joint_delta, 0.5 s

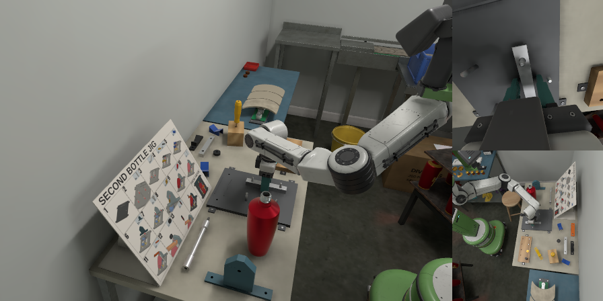R joints -54 64 102 90 -64 -79 -41, 774 14 26, -1 0 -100, -1 -100 0, 36. Torso joints 495. Base. Camera 687 931 797, 21 -80 -57, -96 -29 4

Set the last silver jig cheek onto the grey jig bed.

R496523476533478466488500 B500500500
